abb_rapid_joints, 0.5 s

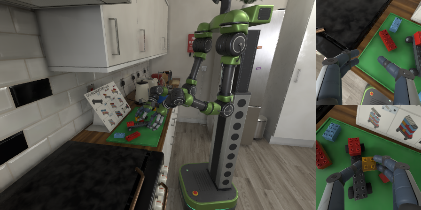R joints -32 14 91 19 -62 92, 616 84 985, 67 -5 -75, 15 -97 19, 24, tips 0 -20 144, 12 20 146, -12 22 147. L joints 15 -8 123 37 -82 79, 529 281 1023, 58 22 -78, 24 -97 -9, 42, tips 0 31 145, 12 -29 147, -12 -29 147. Torso joints 729. Base. Camera 557 1092 1460, -8 -93 -35, -100 9 0
T_ROB_R: MoveAbsJ [-31.8,13.5,91.2,18.6,-62.2,92.1], vmax, fine, tool0;
T_ROB_R: g_MoveTo 24.1;
T_ROB_R: Set_thumb [0.0,-20.4,144.2];
T_ROB_R: Set_index [11.5,20.0,146.1];
T_ROB_R: Set_middle [-11.5,21.6,146.6];
T_ROB_L: MoveAbsJ [14.9,-8.2,123.3,36.9,-81.9,79.1], vmax, fine, tool0;
T_ROB_L: g_MoveTo 42.4;
T_ROB_L: Set_thumb [0.0,30.6,145.4];
T_ROB_L: Set_index [11.5,-28.9,146.6];
T_ROB_L: Set_middle [-11.5,-28.9,146.6];
Set_torso [728.8];
Set_base [0.0,0.0,0.0];

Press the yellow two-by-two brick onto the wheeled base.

T_ROB_R: MoveAbsJ [-33.5,16.0,86.8,20.9,-61.3,87.6], vmax, fine, tool0;
T_ROB_R: g_MoveTo 8.9;
T_ROB_R: Set_thumb [0.0,-2.4,137.2];
T_ROB_R: Set_index [11.5,5.0,140.1];
T_ROB_R: Set_middle [-11.5,2.6,139.6];
T_ROB_L: MoveAbsJ [15.0,-8.2,123.3,37.0,-82.0,79.1], vmax, fine, tool0;
T_ROB_L: g_MoveTo 43.0;
T_ROB_L: Set_thumb [0.0,30.9,145.5];
T_ROB_L: Set_index [11.5,-29.3,146.7];
T_ROB_L: Set_middle [-11.5,-29.3,146.7];
Set_base [0.0,-0.1,0.0];
